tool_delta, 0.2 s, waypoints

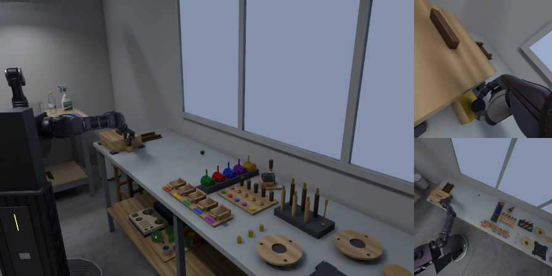R -556 659 1972, 0 100 0, 54 0 84, 10, tips 6 23 104, 18 54 105, 5 38 58, -8 34 53, -18 34 47. Base. Camera 732, -1 31 95, 100 2 0

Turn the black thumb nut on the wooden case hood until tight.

R500500500500500500490t510516495i497485495m500500500r500500500l500500500 B500500500
